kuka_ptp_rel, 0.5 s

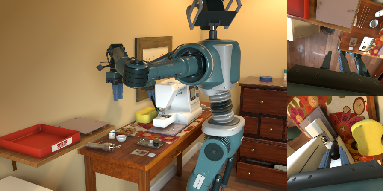R joints 95 33 -120 66 -73 86 135, 512 -295 950, -29 -15 -94, 92 -30 -24, 25. L joints 81 77 -68 123 95 -102 46, 357 329 1098, 0 0 -100, -1 -100 0, 23. Torso joints 472. Base. Camera -393 1389 1382, 49 -85 -21, -87 -50 -2

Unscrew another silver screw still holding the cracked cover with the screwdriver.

R: PTP_REL {A1 -2.21, A2 0.95, A3 4.38, A4 0.15, A5 -3.53, A6 2.12, A7 -58.24}
R: GRIP(0.3)
